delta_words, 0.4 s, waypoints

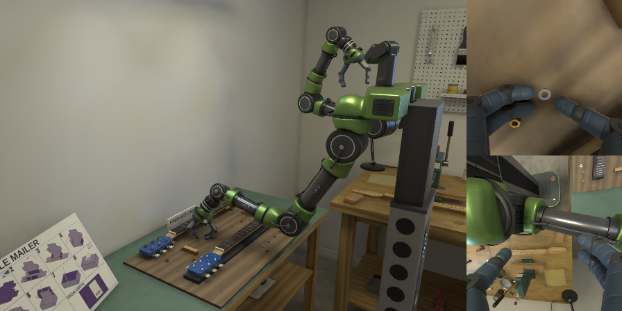R 556 125 1698, 12 98 -13, -81 17 55, 90, tips 0 -54 146, 12 53 147, -12 53 147. L -136 800 1477, -6 100 0, -99 -6 -11, 24, tips 0 21 130, 12 -20 130, -12 -20 130. Base. Camera 1672, 0 27 96, 100 -1 0

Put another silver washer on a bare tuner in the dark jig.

R right 0 tipaway 0 open 1t500500500i500500500m500500500 L right 0 tipaway 0 close 10t500495500i500505500m500505500 B500500500
